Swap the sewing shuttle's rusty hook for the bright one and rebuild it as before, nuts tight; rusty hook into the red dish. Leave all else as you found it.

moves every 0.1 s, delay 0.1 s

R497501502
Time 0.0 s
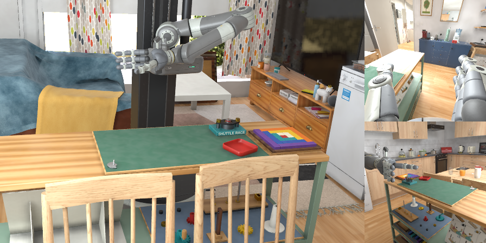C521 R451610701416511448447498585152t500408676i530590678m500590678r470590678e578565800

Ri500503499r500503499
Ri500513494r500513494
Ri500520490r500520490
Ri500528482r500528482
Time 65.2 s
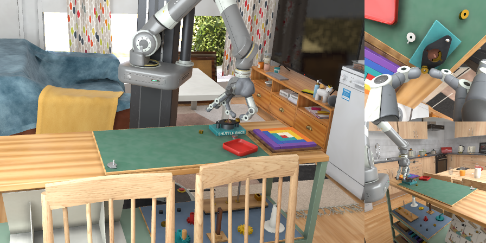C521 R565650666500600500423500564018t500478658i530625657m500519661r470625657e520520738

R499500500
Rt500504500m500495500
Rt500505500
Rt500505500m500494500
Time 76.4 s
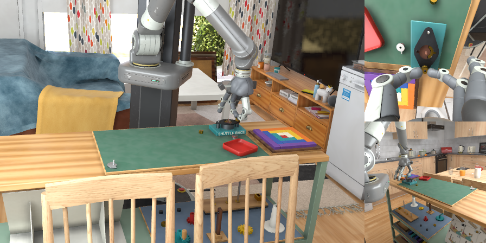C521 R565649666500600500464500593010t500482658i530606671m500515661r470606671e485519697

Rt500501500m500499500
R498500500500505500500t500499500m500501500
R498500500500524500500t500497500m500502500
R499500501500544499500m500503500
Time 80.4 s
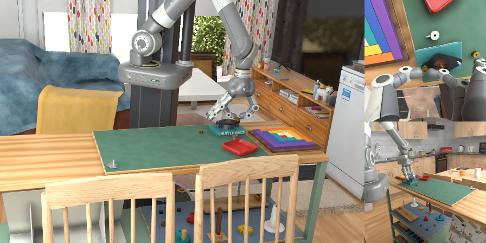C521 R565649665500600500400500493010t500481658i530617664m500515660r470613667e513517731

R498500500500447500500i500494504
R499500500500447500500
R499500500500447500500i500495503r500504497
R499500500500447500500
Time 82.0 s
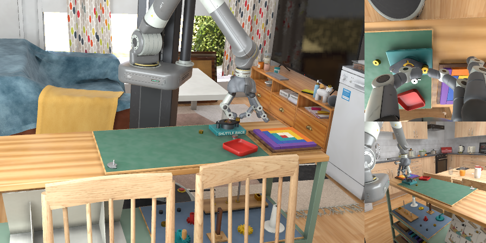C521 R566649665500600499595500532010t500482658i530606671m500515660r470610669e494515708

R498500501500447500500
R498500501500447500500
R498500501500447500500
R497500500500447500500e510519479
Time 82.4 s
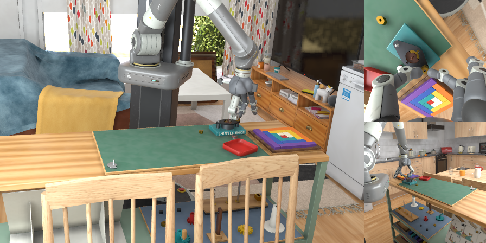C521 R566649666500600499541500591010t500482658i530606671m500515660r470610669e490516703

R497500500500447500500
R498500500500451500500
R498500500500470500500
R498500500500490500500
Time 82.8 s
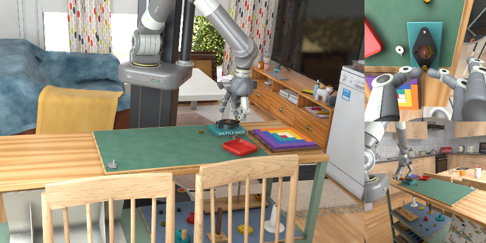C521 R565649666500600500473500596010t500482658i530606671m500515660r470610669e486518698

hold
hold
Rt500502499m500496498r500503498
R498500501500505499500t500501499m500499499r500501499
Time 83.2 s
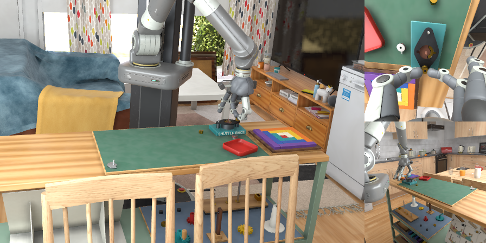C521 R565649666500600500464500593010t500482658i530606671m500515660r470610669e485518697

R498500501500524499500t500499500m500501500r500501500
R499500501500544500500t500498500m500502500
R500500501500552500500t500497500m500503500
R500500500500553500500t500498500i500501499m500503500
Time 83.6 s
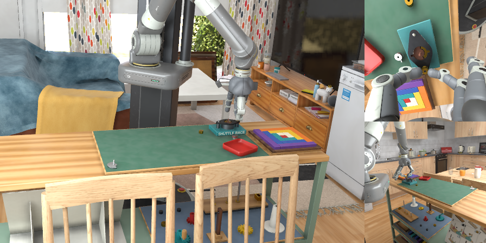C521 R565649666500600500499500600011t500481658i530606671m500516660r470612668e487517700

R499500500500553499500i500510493m500502500r500507494
R499500500500553499500i500514490r500507495
R498500501500553500500i500515489r500505496
R499500501500553500500i500510492r500512490
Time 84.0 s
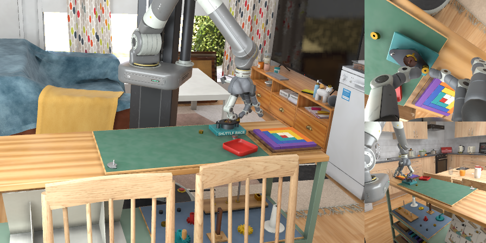C521 R565649665500600500580500561016t500479658i530615664m500518660r470613667e491516705

R499500501500552500500i500506495r500509492e529512503
R498500500500552499500i500504497r500510492
R499500500500553499500r500509492
R498500500500553500500r500507494
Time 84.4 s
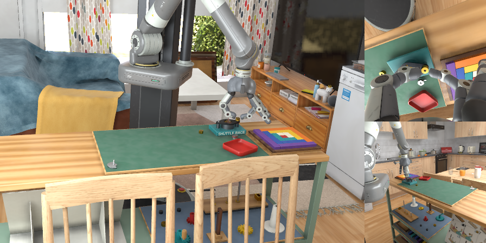C521 R566649665500600500599500484016t500479658i530624657m500518660r470619662e496515710

R498500501500552500500
R498500501500552500500r500503497
R498500501500553500500r500501499
R498500500500553499500r500501499
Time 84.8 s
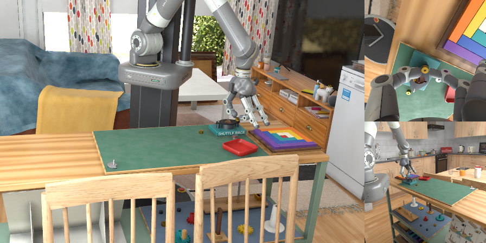C521 R565649665500600500564500423016t500479658i530625657m500518660r470624658e500514715

R499501500500552499500r500502498e530515506
R498500501500552500500
R499500501500553500500
R498501501500553500500
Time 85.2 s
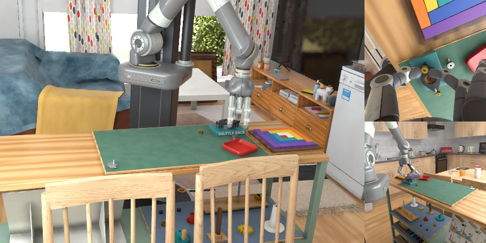C521 R565649665500600500477500403016t500479658i530625657m500518660r470623659e505515721

R498501501500552500500r500503497
R498500501500552500500
R498500501500553500500
R498500501499553500500
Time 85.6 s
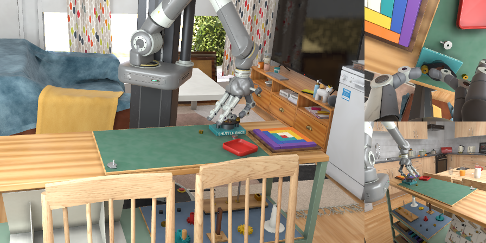C521 R565649665500600500413500450016t500479658i530625657m500518660r470622659e510515726

R499500501499552500500
R499500501500552500500
R499500500500553500500
R499500500500549500500t500505500m500495500r500502498
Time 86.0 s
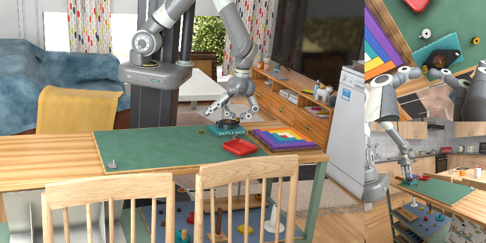C521 R565649665500600500404500529016t500479658i530625657m500518660r470622659e515517733

R499500501500530500500
R498500501500511500500t500505500m500494500
R498501500500503500500t500500499m500494499r500503497
R498501500499497500500t500501498m500497498r500502498
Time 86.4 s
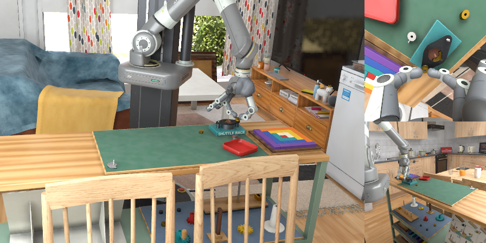C521 R565649666500600500422500563010t500482659i530625657m500515661r470621660e519519737

R498501500499477500500t500502498i500496504m500496497r500499501
R498501499500457500500t500503498i500493506r500497503
R498500499500448500500i500492507r500496503
R498500499500446500500i500494505r500496503
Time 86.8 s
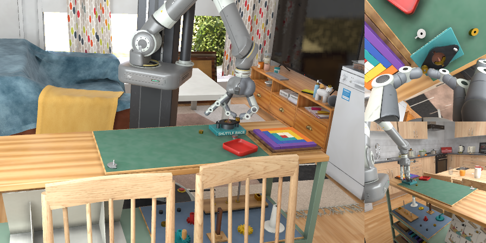C521 R565649666500600500406500534010t500481658i530622660m500515660r470619662e516518734

R498500499500446500500i500495504r500496503
R498500499500447500500r500495504
R499500500500447500500e508512482
R499500500500447500500
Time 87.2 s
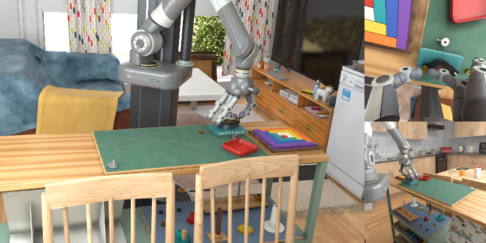C521 R565649665500600500417500445010t500481658i530615666m500515660r470614666e510516727

R499500500500447499500r500501499
R499500500500447499500
R499500500500447500500
R499500500500447500500
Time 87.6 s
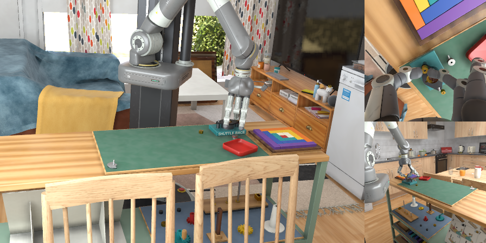C521 R565649665500600500484500401010t500482658i530614666m500515660r470611668e505515721

R499500500500447500500
R499500501500447500500
R499500501500447500500
R499500501500447500500
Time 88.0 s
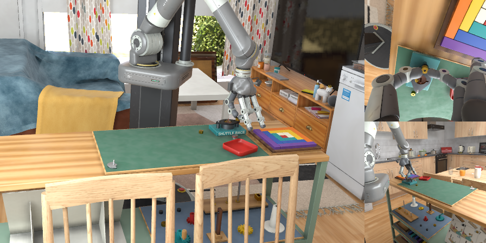C521 R566649665500600499561500421010t500482658i530614666m500515660r470610669e501514716

R498500501501447500500e510515480
R498500501501447500500
R498500501500447500500
R498500501500447500500
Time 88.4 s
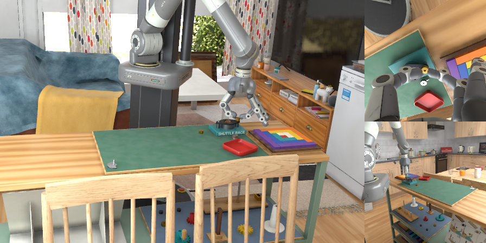C521 R566649665500600500598500481010t500482658i530614666m500515660r470610669e497514711

R498500501500447500500
R498500501500447500500
R498500501500447500500
R498500501500447500500
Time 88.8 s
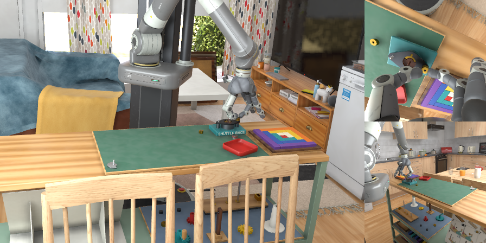C521 R566649665500600500574500567010t500482658i530614666m500515660r470610669e492515706

R497500501500447500500
R497500501500447500500
R497500501501447500500
R498500500501451500500
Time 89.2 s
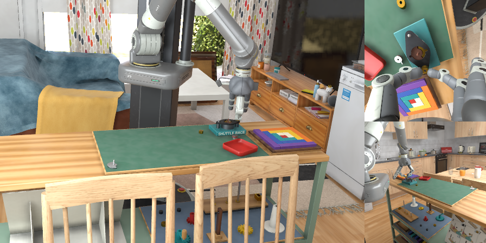C521 R565649666500600499501501600010t500482658i530614666m500515660r470610669e488517700

R498500500500470500500e513518485
R498500501500490499500
hold
hold
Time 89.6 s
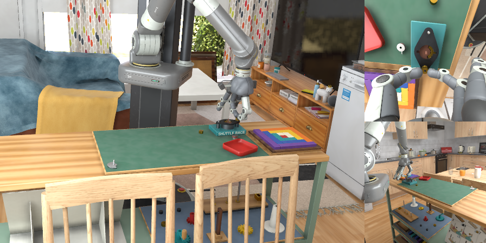C521 R565649666500600500464500593010t500482658i530614666m500515660r470610669e485519697

R498500500500501500500t500502499m500497498r500503498
R498500500500505500500t500501500m500499500r500501499
R499500501500524500500t500499500m500501500r500501500
R499500501500543500500t500497500m500502500
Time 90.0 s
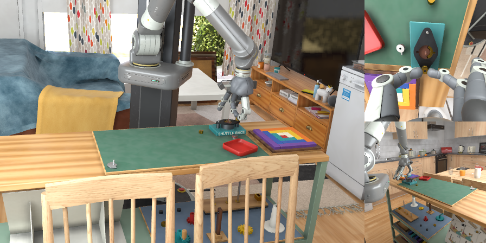C521 R565649666500600500472500596010t500482658i530614666m500515660r470611668e485519697

R500500501500551500500m500503500
R499500501500553499500t500498500m500502500r500499501
R499500500500553499500i500505496r500506495
R499499500500553500500i500507494r500510492
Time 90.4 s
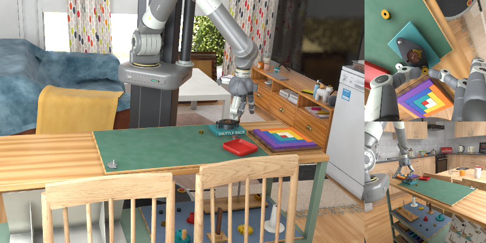C521 R565649666500600500539500592015t500479658i530614666m500517660r470610669e489517702

R499500501500553500500i500507494r500512491
R499500501500553500500i500506495r500509492e530511504
R498500501500552500500i500504496r500506495
R499500500500552500500t500501500i500503497
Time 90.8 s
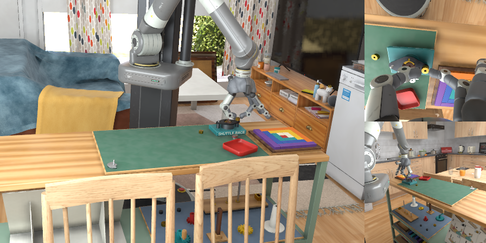C521 R565649665500600500597500524015t500479658i530623659m500518660r470621660e494515707

R499500500500553500500r500505496
R499500500500553500500r500502498
R498500501500552500500i500503497r500501499
R498500500500552500500r500502498
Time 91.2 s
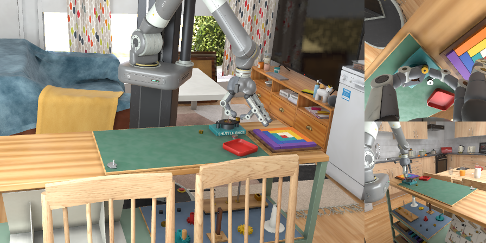C521 R566649665500600500589500454015t500480658i530620661m500518660r470624658e498515712

R498500500500553499500i500503497
R498501501499553499500i500503497
R498500501500552500500i500503497
R498500501500552500500i500503497
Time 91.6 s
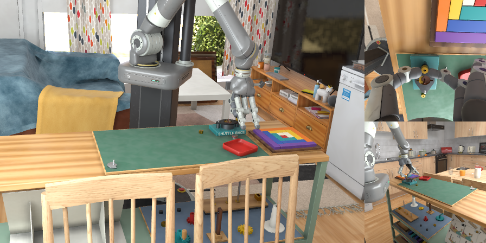C521 R565649665500600500518500402014t500480658i530618663m500518660r470623659e502514718

R498501500500553500500i500503497e531516507
R498501501500553500500
R499500501500553500500
R498500501500553500500
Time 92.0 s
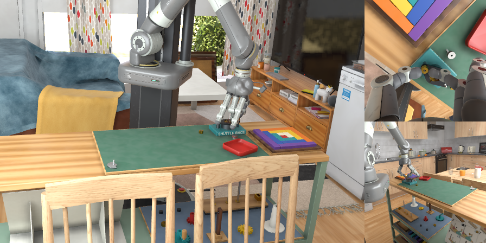C521 R565649665500600500449500414014t500480658i530616664m500518660r470623659e507515723

R498500501500552500500i500506495
R499500501500552500500
R499500501499553500500
R498501501499553500500i500505496
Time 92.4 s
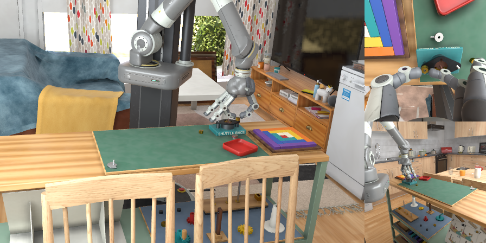C521 R565649665500600500401500488014t500480658i530618663m500518660r470623659e512516729

R498500501500553500500i500505496
R499500500500549500500t500504500i500506494m500495500r500502498
R499500500500530500500t500505500
R499500501500511500500m500495500
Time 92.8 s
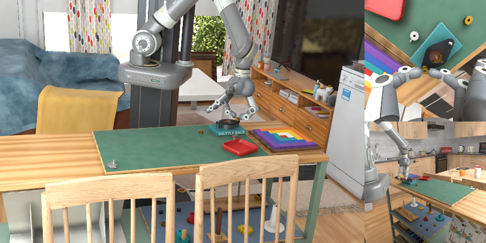C521 R565649665500600500416500555013t500480658i530621660m500517660r470623659e517519735

Rt500500499m500498499
R498501501500497500500t500502498i500502498m500496497r500500499
R498501500499478500500i500499501r500497503
R498500500499457500500t500503498i500498502m500495497r500495504
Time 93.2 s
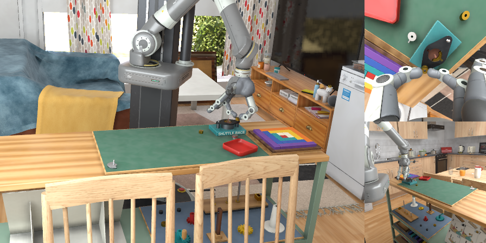C521 R565649666500600500421500562010t500481658i530619662m500515661r470621660e518519736

R498500500500448500500i500497502m500495498r500496503
R498500500500447500500
R498500500500447500500i500498502r500495503
R498500500500447500500i500495503r500495503e508512481
